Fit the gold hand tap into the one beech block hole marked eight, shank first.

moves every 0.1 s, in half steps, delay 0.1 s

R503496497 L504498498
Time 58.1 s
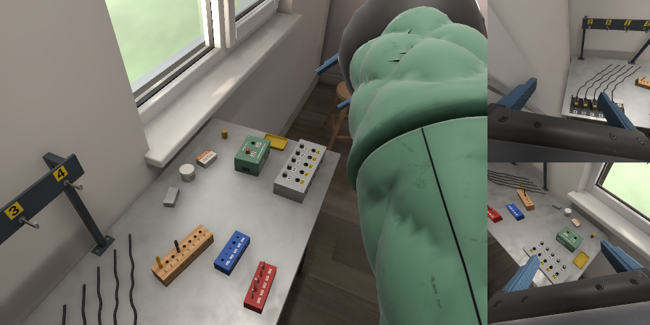C544 R553610435419558491462460584110e687660408 L471575209422558521541522589110e537530317

R494498486496500499500
R481502468489498495500 L503496497
R463508446480498492500
R449512426473500488500
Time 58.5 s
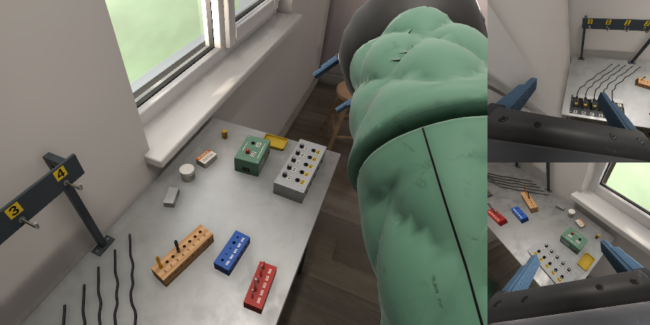C544 R549611429421560485460469586110e683659408 L471575209422558521541522589110e536530317

R439514414470504485500
R439514414470506485500
R437516412473508485500e432508485
R437516415476510485500
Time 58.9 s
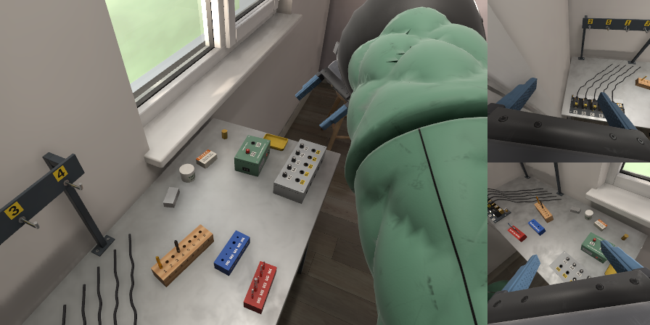C544 R535615411427564475462493592110e670659406 L471575209422558521541522589110e537530317

R434518415478512485500
R436516419483512486500
R434518415484514485500
R436518419486516486500e434500479
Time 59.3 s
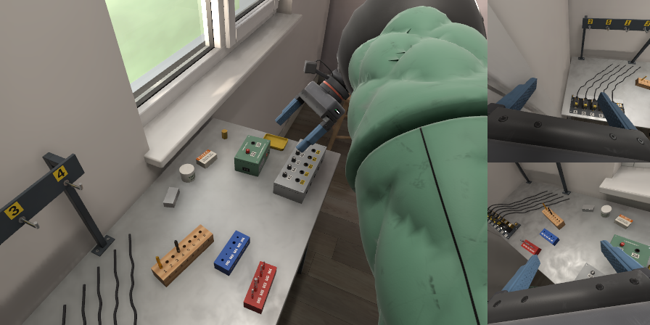C544 R520620393432568472471511595110e657657403 L471575209422558521541522589110e537530318

R433520419490518487500e432500476
R433520422493518490483
R433520422496520490500
R435522426497522492467
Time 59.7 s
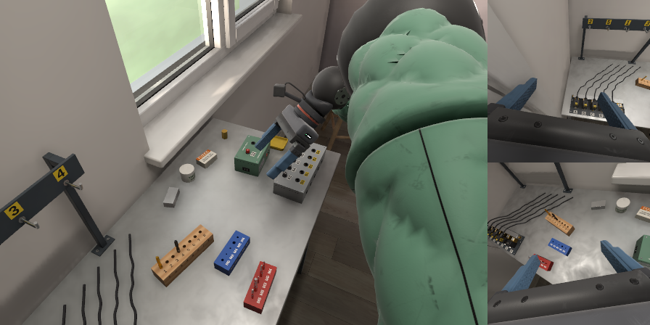C544 R504625377435572477486519597109e643656399 L471575209422558521541522589110e537530318

R430522425500524492500
R431524428501526493472e433490466
R432524429503528494500e431494462
R431526428504528496484
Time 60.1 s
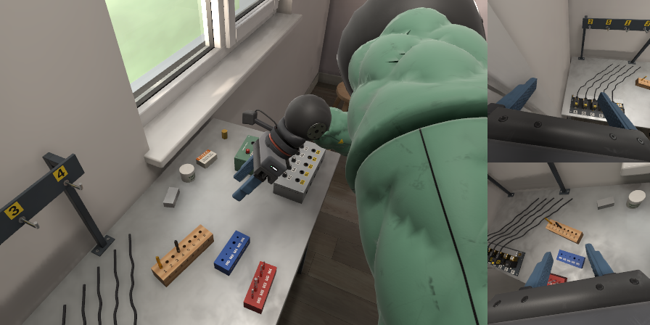C544 R489631361436576489506519598059e629652392 L471575209422558521541522589110e537530318

R431526431510528498500
R431526434513528501484
R429526435517526505500
R426528435521522509500
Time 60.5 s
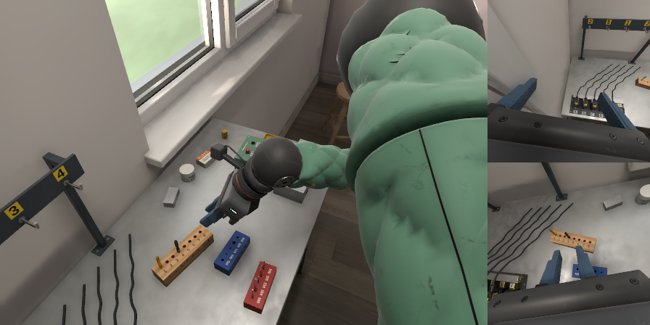C544 R472638347436576509526511596027e615647383 L471575209422558521541523589110e537530318

R437522445521516509500
R454516459517512508500e463462473
R474510475511508505500e481462488
R491500492e491478495 L506496500
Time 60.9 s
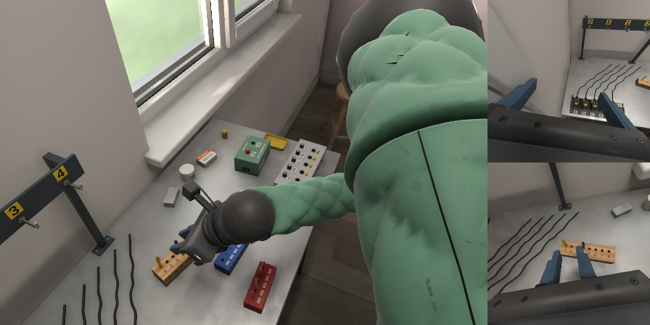C544 R461642338433570525535500594027e606640377 L471575209422558521541522589110e538530318

R501496499501500501500e497500497
hold
hold
R501496499e501490501
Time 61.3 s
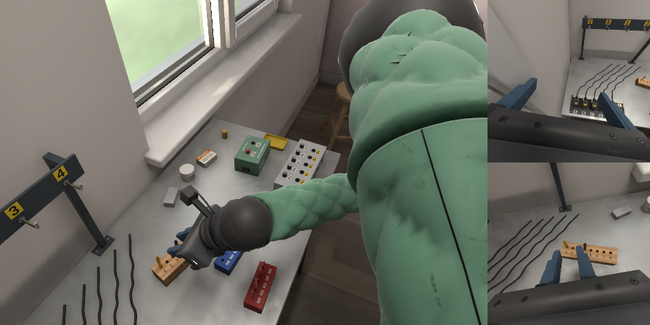C544 R461642338433570525535500594027e606639377 L471575209422558521541523589110e538530318

Re502470504
Re506452508
Re506448508
Re506446506
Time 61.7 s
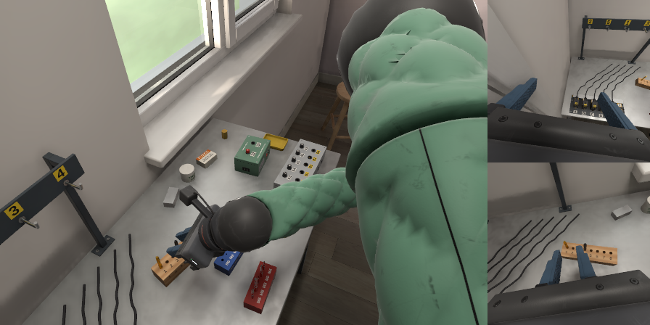C544 R461642338433570526535499594027e608629379 L471575209422558521541522589110e538530318

Re507446504
Re503448500
R496508499e497458494
R484524499e491476489
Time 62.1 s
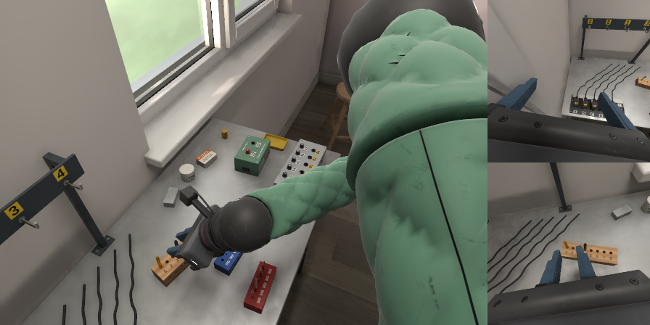C544 R460643338433570526535499594027e609617380 L471575209422558521541523589110e538530318

R470546499
R455568501
R449572504
R455558507
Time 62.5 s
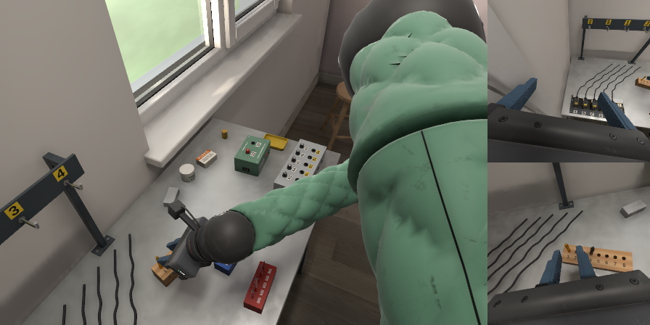C544 R451656339433570525535500594027e603622375 L471576209422558521541523589110e538531318

R466542506
R482520505
R493508502
hold
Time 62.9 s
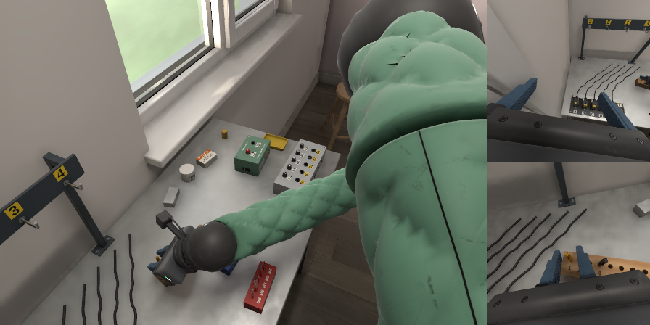C544 R446663340433570525535500594027e600626372 L471575209422558521541523589110e538531318

hold
R501496499500500500473
hold
hold
hold
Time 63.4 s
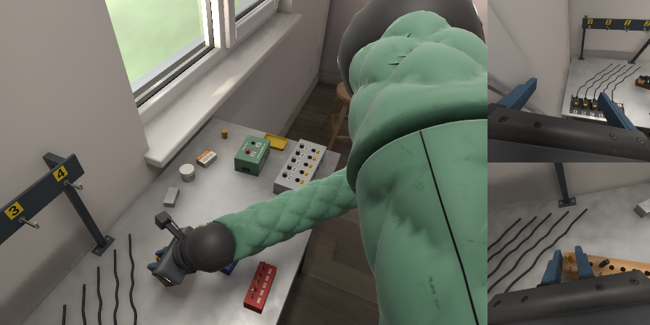C544 R445663340433570525535500594007e600626372 L471575209422558521541522589110e538531318

hold
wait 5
R504494498
R506492500
hold
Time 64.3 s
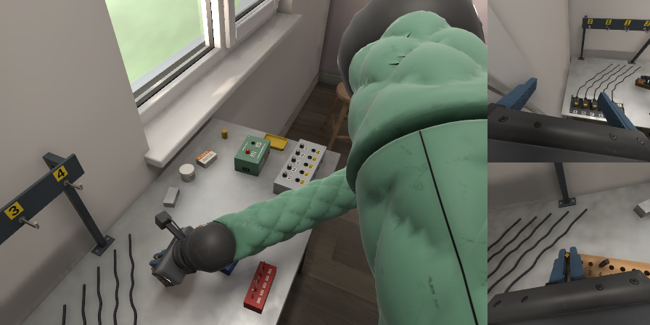C544 R446663340433570525535500594007e600626372 L471575209422558521541522589110e538531318

hold
hold
R503480497
R503462497
R504440498
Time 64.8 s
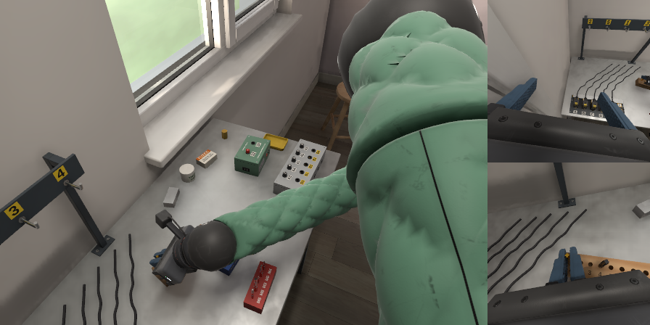C544 R446660340433570525535500594007e600624372 L471576209422558521541522589110e538531318

R506422503
R517410517
R530416532
R548444554
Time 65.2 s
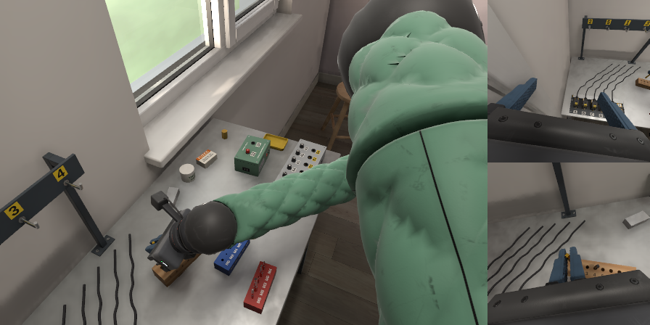C544 R448645343433570525535500594007e603615374 L471576209422558521541522589110e538531318

R561480569
R562516574
R559538568
R548552554
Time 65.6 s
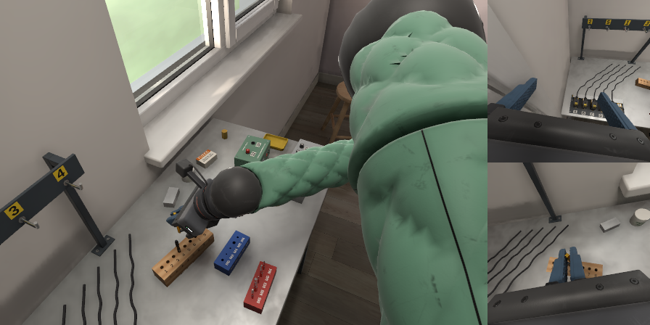C544 R460643357433570525535500594007e617618386 L471575209422558521541523589110e538531318

R535552536e533532526
R519540518
R509524505
R504512501
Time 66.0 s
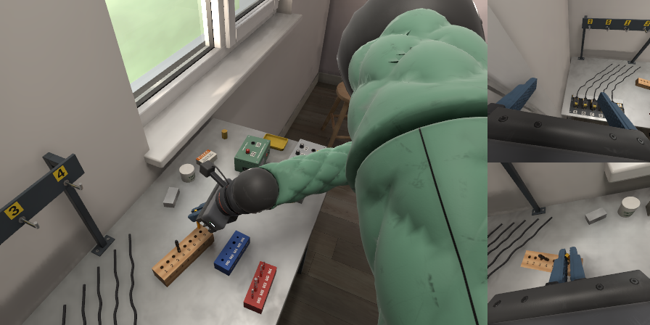C544 R466653364433570525535500594007e622622390 L471575209422558521541522589110e537530318

L503496497
hold
hold
R503498500
R503500500 L504496498
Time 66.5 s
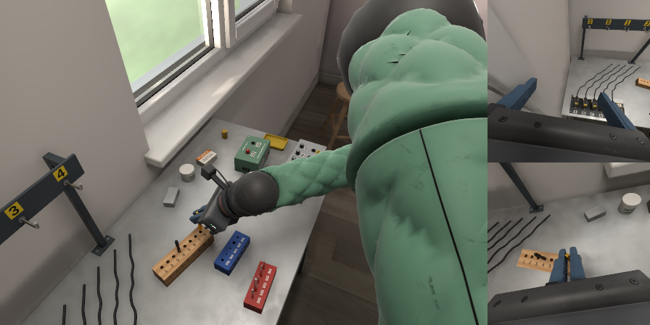C544 R466655364433570525535500594007e623623390 L471575209422558521541522589110e537530318

R501504499
R501506499
R501506499
R503506500
